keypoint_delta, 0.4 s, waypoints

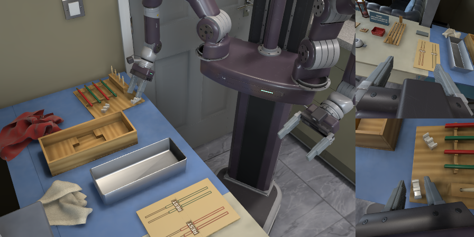R -195 912 1253, -38 81 -46, -76 1 64, 42. L 332 694 702, -74 47 -49, -56 -2 83, 94. Base. Camera 971, 0 65 76, 100 0 0

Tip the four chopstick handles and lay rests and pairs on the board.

R500527501487499510513499488 L500500500501500500501500500
